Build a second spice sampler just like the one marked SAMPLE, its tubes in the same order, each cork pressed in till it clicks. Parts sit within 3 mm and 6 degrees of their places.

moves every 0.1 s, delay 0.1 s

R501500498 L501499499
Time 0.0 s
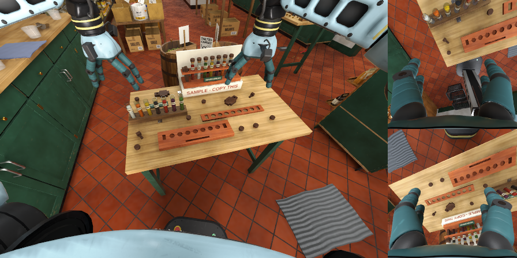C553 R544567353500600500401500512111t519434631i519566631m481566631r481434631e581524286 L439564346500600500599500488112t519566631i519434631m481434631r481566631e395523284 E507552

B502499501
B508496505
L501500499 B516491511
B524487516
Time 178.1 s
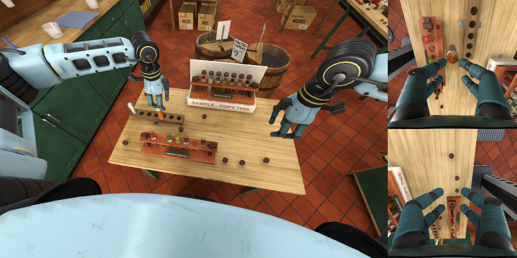C560 R566595306500600500482500402030t519477631i519523631m481523631r481477631e620535252 L470609342500600500516500599020t519518632i519482633m481474631r481526631e404546304 E509559

L559487456
L559487456499500500500
L559488456e542492518
L558493457e547494517
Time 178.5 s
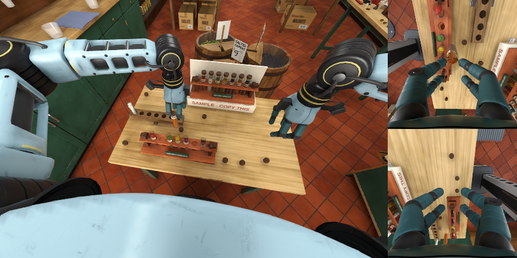C560 R566595306500600500482500402030t519477631i519523631m481523631r481477631e620535252 L486605330499600499516501599020t519518632i519482633m481474631r481526631e411545309 E509559

L552508461e543499514
L543524468499500499500
L527537478
L514541488
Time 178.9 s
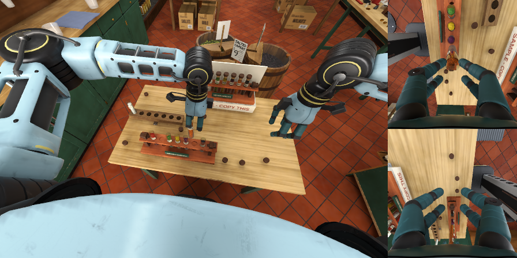C560 R566595306500600500482500402030t519477631i519523631m481523631r481477631e620535252 L502608319499600499516501599020t519518632i519482633m481474631r481526631e425544314 E509559

L504534495
L500524498
L499513499
L499507498
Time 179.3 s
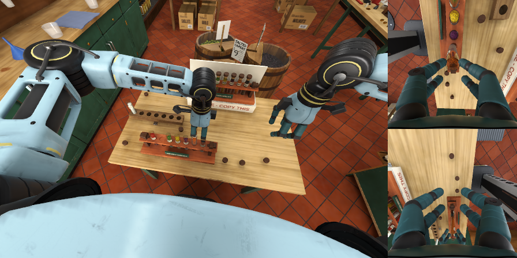C560 R566595306500600500482500402030t519477631i519523631m481523631r481477631e620535251 L504619317500600498516502599020t519518632i519482633m481474631r481526631e429549314 E509559

L499503499500500500500
hold
hold
hold
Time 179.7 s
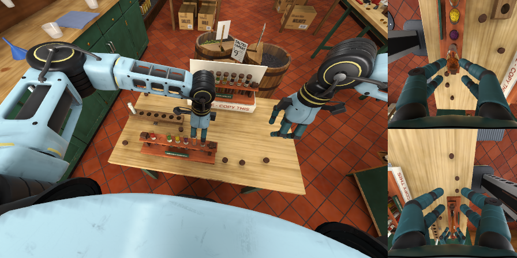C560 R566595306500600500482500402030t519477631i519523631m481523631r481477631e620535252 L504620317500600498516502599020t519518632i519482633m481474631r481526631e429550315 E509559

L499499499
hold
hold
L498499499
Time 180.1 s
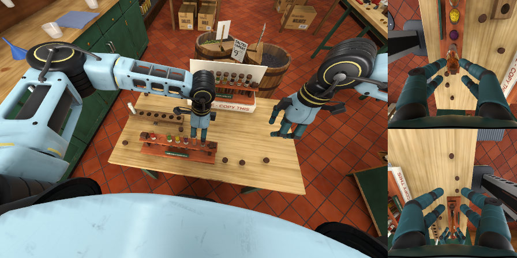C560 R566595306500600500482500402030t519477631i519523631m481523631r481477631e620535252 L504620317500600498516502599020t519518632i519482633m481474631r481526631e429550315 E509559

hold
hold
hold
hold
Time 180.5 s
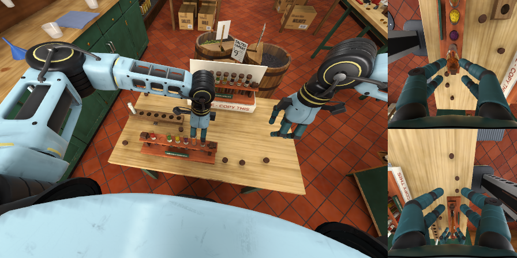C560 R566595306500600500482500402030t519477631i519523631m481523631r481477631e620535252 L504620317500600498516502599020t519518632i519482633m481474631r481526631e429550315 E509559

L499499501500502500500
L499499502501503500500
hold
L499500501
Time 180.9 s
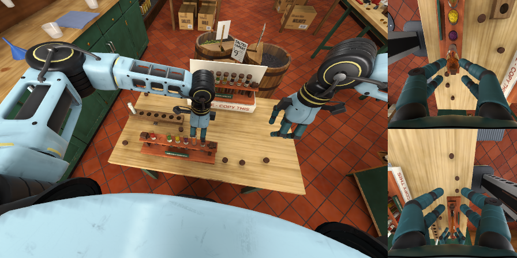C560 R566595306500600500482500402030t519477631i519523631m481523631r481477631e620535252 L504620318499600498518502598020t519518632i519482633m481474631r481526631e429550315 E509559

L499501500
hold
L498503499
L498505499
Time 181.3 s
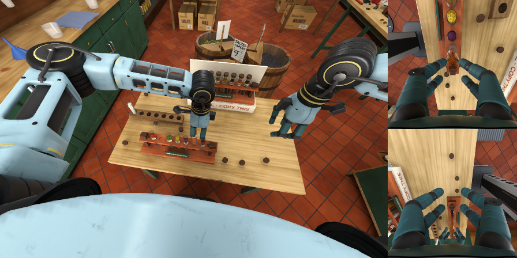C560 R566595306500600500482500402030t519477631i519523631m481523631r481477631e620535252 L504620318499600499519501598020t519518632i519482633m481474631r481526631e429550315 E509559

L498509499
L499511499
L499509499
hold
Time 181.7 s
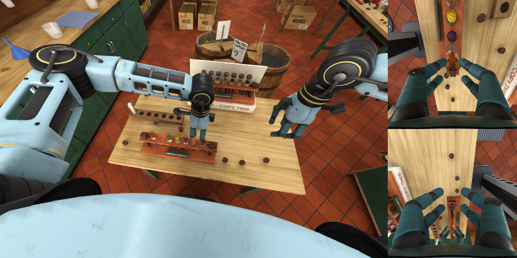C560 R566595306500600500482500402030t519477631i519523631m481523631r481477631e620535252 L504623318499600499519501598020t519518632i519482632m481474631r481526631e430552315 E509559

L499504499
hold
hold
Lt500501499i500503498
L498501499t500501498i500505498
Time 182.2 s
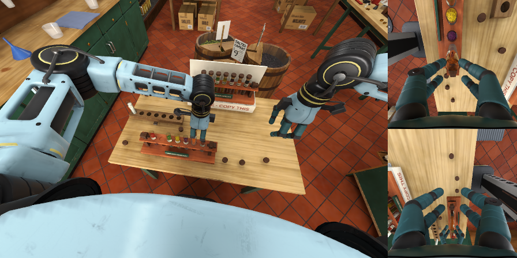C560 R566595306500600500482500402030t519477631i519523631m481523631r481477631e620535252 L504623318499600499519501598019t519518632i519482632m481474631r481526631e430552315 E509559

L498497499i500506497
L498492499t500499498i500508497
L499489499t500497499i500509497
L499490499t500494499i500509497
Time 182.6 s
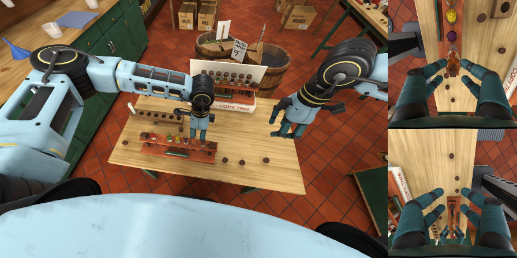C560 R566595306500600500482500402030t519477631i519523631m481523631r481477631e620535251 L504623318499600499519501598021t519521630i519484631m481474631r481526631e429551314 E509559

L499493499
L499496499
L499497499
Lt500496501i500500501
